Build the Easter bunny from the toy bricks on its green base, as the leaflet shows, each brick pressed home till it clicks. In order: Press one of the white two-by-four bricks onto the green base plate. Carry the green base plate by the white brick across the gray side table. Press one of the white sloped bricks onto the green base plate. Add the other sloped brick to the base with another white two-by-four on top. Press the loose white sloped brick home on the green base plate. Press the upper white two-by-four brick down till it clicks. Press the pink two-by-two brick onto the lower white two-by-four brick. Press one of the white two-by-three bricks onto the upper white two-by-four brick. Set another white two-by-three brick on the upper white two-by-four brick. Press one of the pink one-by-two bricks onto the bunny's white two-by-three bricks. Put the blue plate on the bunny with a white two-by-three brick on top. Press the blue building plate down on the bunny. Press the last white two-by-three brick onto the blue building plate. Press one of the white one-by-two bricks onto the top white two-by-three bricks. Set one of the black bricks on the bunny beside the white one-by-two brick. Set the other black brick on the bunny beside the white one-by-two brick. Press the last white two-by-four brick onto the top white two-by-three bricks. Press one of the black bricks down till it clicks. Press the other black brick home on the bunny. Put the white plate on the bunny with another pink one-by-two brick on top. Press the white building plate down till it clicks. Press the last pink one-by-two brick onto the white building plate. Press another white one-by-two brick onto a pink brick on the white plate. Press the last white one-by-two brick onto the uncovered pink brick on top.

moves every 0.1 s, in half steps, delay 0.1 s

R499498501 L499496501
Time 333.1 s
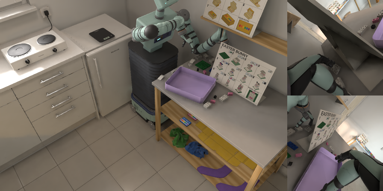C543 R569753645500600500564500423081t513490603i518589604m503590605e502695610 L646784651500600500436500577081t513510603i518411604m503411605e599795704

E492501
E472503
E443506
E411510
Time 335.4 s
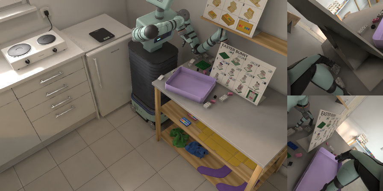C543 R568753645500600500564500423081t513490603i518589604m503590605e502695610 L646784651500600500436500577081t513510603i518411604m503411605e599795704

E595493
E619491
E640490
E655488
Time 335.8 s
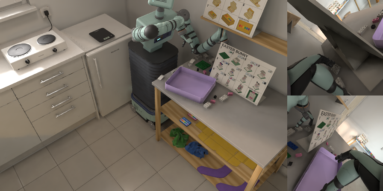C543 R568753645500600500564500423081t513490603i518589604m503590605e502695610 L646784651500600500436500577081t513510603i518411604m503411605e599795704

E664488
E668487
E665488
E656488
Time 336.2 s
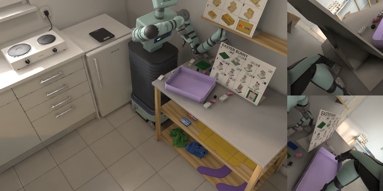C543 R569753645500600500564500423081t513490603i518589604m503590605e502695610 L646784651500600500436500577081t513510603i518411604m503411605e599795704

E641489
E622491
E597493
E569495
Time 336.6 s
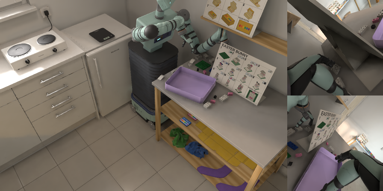C543 R569753645500600500564500423081t513490603i518589604m503590605e502695610 L646784651500600500436500577081t513510603i518411604m503411605e599795704

E540497
hold
hold
hold
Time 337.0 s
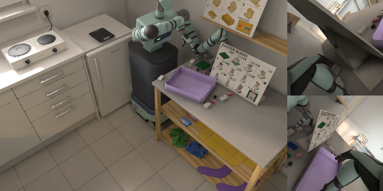C543 R569753645500600500564500423081t513490603i518589604m503590605e502695610 L646784651500600500436500577081t513510603i518411604m503411605e599795704

hold
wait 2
L497502507500498500500
L498506511500494500500e510510521
L498512514500492500500e516514534
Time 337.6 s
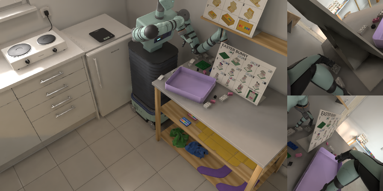C543 R569753645500600500564500423081t513490603i518589604m503590605e502695610 L646785652500600500436500577081t513510603i518411604m503411605e599795704

L499518520500490500500e515516540
L499514518500490500500e514514534
L498508512498494500500e510508525
Le506504513
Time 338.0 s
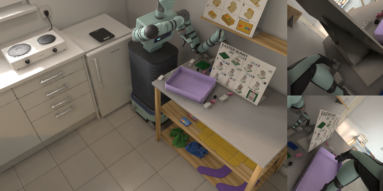C543 R569753645500600500564500423081t513490603i518589604m503590605e502695610 L646788655500600500431500572081t513510603i518411604m503411605e602798712

L498498502500498500500
hold
L498496500
hold
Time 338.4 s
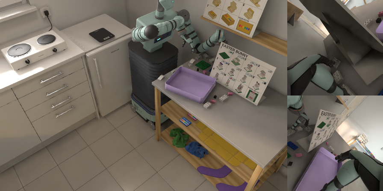C543 R569753645500600500564500423081t513490603i518589604m503590605e502695610 L646789656500600500429500571081t513510603i518411604m503411605e602799713

hold
L496494503
hold
L496494501
hold
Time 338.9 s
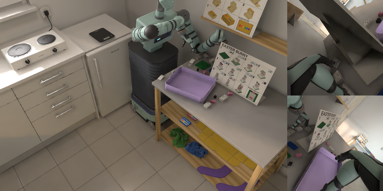C543 R569753645500600500564500423081t513490603i518589604m503590605e502695610 L646789656500600500429500571081t513510603i518411604m503411605e602799713

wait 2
L500496502
B500499500
L501496504 B500498500
L501496504 B500497500
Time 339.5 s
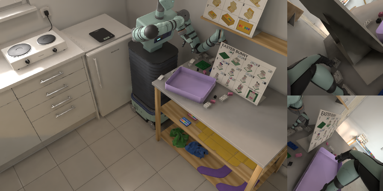C543 R569753645500600500564500423081t513490603i518589604m503590605e502695610 L646789656500600500429500571081t513510603i518411604m503411605e602799713

L501496506 B500497500
L503496508 B500496500
L505496507 B500495500
L505496507 B500495500
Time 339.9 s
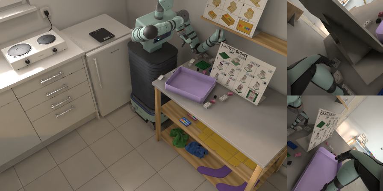C543 R567753644500600500564500423081t513490603i518589604m503590605e501695609 L646789656500600500429500571081t513510603i518411604m503411605e601799712

L508496509 B500494500
L508498511 B500493500
L508496511 B501492500
L510496512 B501492500
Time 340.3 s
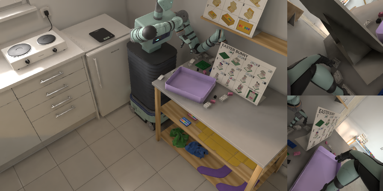C543 R565753642500600500564500423081t513490603i518589604m503590605e498695608 L646789656500600500429500571081t513510603i518411604m503411605e600799712

L512498512 B500492500
L513496514 B500491500
L511494516 B500490501
L513496514 B500489501
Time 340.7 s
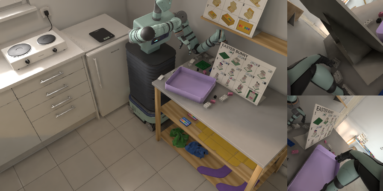C543 R563753639500600500564500423081t513490603i518589604m503590605e496695605 L646789656500600500429500571081t513510603i518411604m503411605e599799711

L515498516 B500488500
L515496516 B500488500
L515496516 B501488500
L517496517 B501487500
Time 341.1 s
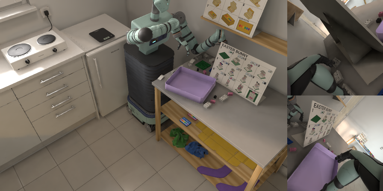C543 R559753636500600500564500423081t513490603i518589604m503590605e492695602 L646789656500600500429500571081t513510603i518411604m503411605e597798710

L517496519 B500487500
L517496519 B500486500
L518496521 B500486500
L517496519 B500486500
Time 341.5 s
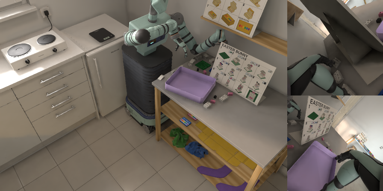C543 R554753632500600500564500423081t513490603i518589604m503590605e487695598 L647789656500600500429500571081t513510603i518411604m503411605e595798708

L520496521 B501485500
L520496521 B501484501
L519496519 B500484501
L520494521 B500484500
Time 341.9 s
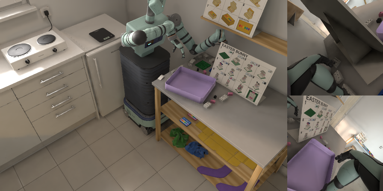C543 R549753628500600500564500423081t513490603i518589604m503590605e483695593 L647789656500600500429500571081t513510603i518411604m503411605e593797707

L520494523 B500484500
L522496523 B500484500
L522498523 B501484500
L522496523 B501483500
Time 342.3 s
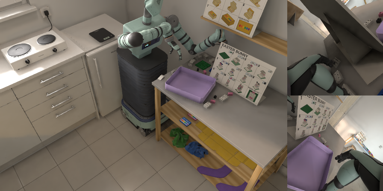C543 R544753623500600500564500423081t513490603i518589604m503590605e477695589 L646789656500600500429500571081t513510603i518411604m503411605e590796705

L522496523 B500483500
L520496523500502498500 B500483500
L522494525 B501483500
L522496523500500500500 B501483501
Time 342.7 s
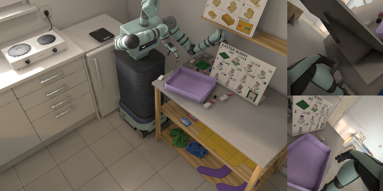C543 R538753618500600500564500423081t513490603i518589604m503590605e471695584 L646789656500600500430500571081t513510603i518411604m503411605e587794704

L524496522 B500483501
L522496523 B500483500
L520494523 B500483500
L520496523 B501483500
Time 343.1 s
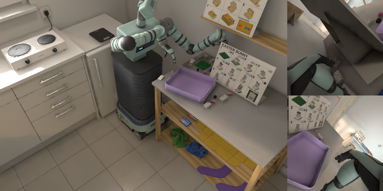C543 R533753613500600500564500423081t513490603i518589604m503590605e466695579 L647789656500600500430500571081t513510603i518411604m503411605e584792702

L522496523 B501484500
L522496521 B500484500
L522496521 B500484500
L520494523 B500484501
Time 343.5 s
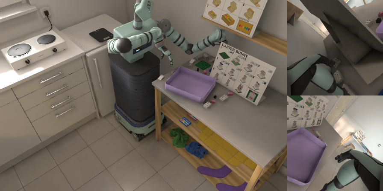C543 R527753608500600500564500423081t513490603i518589604m503590605e460695574 L647789656500600500430500571081t513510603i518411604m503411605e581790700

L520494521 B500484501
L520496521 B501484500
L519496519 B501485500
L519496519 B500485500
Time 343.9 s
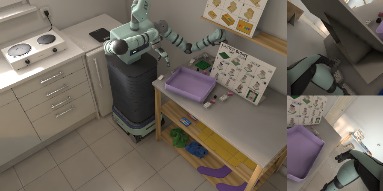C543 R521753604500600500564500423081t513490603i518589604m503590605e455695569 L647789656500600500430500571081t513510603i518411604m503411605e578788698

L518496521 B500486500
L515494520 B501486500
L517494518 B500486500
L517498516 B500487500
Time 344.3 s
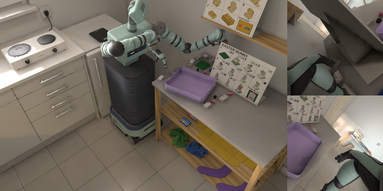C543 R517753600500600500564500423081t513490603i518589604m503590605e450695565 L647789656500600499430500571081t513510603i518411604m503411605e575785695

L513496518 B501488500
L515494518 B500488500
L515496516 B500488501
L512494514 B500489501
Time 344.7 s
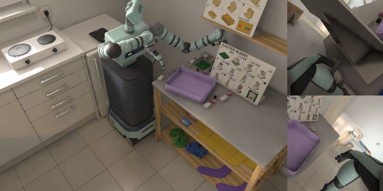C543 R513753596500600500564500423081t513490603i518589604m503590605e446695561 L647789656500600500430500571081t513510603i518411604m503411605e573783693

L512494512 B500490500
L510496513 B501490500
L510496513 B501491500
L510496511 B500492500
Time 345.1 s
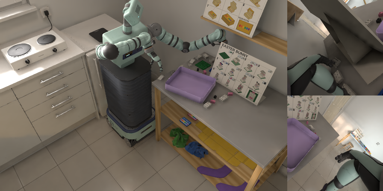C543 R509753593500600500564500423081t513490603i518589604m503590605e442695558 L647789656500600500429500571081t513510603i518411604m503411605e571780692

L508496511 B500492500
L506496511 B500492500
L506496509 B500493500
L505496507 B500495500
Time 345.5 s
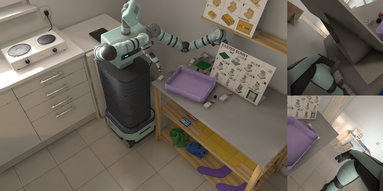C543 R506753590500600500564500423081t513490603i518589604m503590605e440695555 L647789656500600500429500571081t513510603i518411604m503411605e569779690

L505496507 B500495500
L505496507 B500496500
L501494506 B500497500
L501494504 B500497500
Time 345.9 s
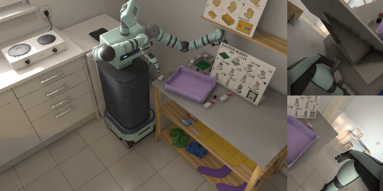C543 R505753589500600500564500423081t513490603i518589604m503590605e438695554 L647789656500600500429500571081t513510603i518411604m503411605e569777689

L500496502 B500497500
hold
hold
L498496502
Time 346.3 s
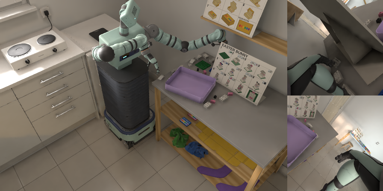C543 R504753588500600500564500423081t513490603i518589604m503590605e437695553 L646789656500600500429500571081t513510603i518411604m503411605e568777689

hold
hold
hold
L499504504500496500500t500497501i500503501m500504500
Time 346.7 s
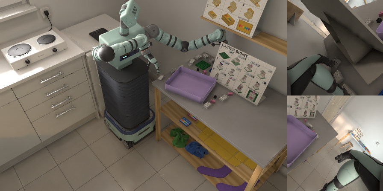C543 R504753588500600500564500423081t513490603i518589604m503590605e437695553 L647789656500600500429500571081t513510603i518411604m503411605e568777689

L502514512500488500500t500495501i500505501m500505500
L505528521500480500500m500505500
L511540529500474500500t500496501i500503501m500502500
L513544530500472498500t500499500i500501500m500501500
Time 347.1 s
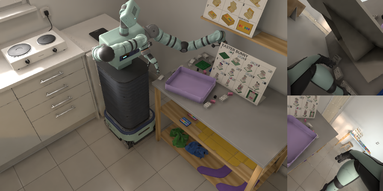C543 R504753588500600500564500423081t513490603i518589604m503590605e437695553 L648793659500600500423500564078t513506604i518416605m503415605e567779690

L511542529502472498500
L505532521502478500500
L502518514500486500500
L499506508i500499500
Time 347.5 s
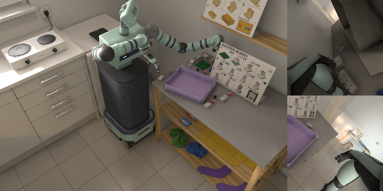C543 R504753588500600500564500423081t513490603i518589604m503590605e437695553 L651803665500600500412500548076t513505605i518417606m503416605e564783693

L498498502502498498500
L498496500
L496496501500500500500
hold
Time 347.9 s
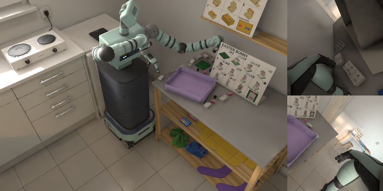C543 R504753588500600500564500423081t513490603i518589604m503590605e437695553 L652804666500600500411500545077t513505604i518416606m503416605e564783693

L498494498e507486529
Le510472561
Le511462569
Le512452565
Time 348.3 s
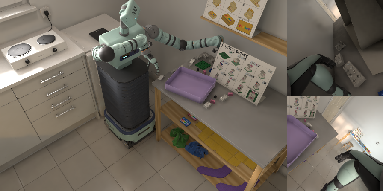C543 R504753588500600500564500423081t513490603i518589604m503590605e437695553 L652804665500600501411500545077t513505604i518416606m503416605e565781700

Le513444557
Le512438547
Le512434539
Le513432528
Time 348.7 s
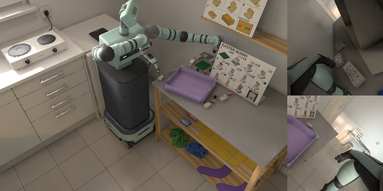C543 R504753588500600500564500423081t513490603i518589604m503590605e437695553 L652804665500600501411500545077t513505604i518416606m503416605e568769713

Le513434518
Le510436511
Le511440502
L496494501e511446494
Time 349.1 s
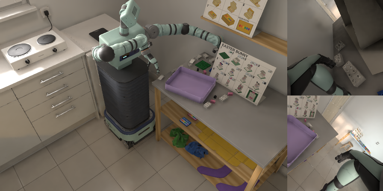C543 R504753588500600500564500423081t513490603i518589604m503590605e437695553 L652804665500600501411500545077t513505604i518416606m503416605e570754718

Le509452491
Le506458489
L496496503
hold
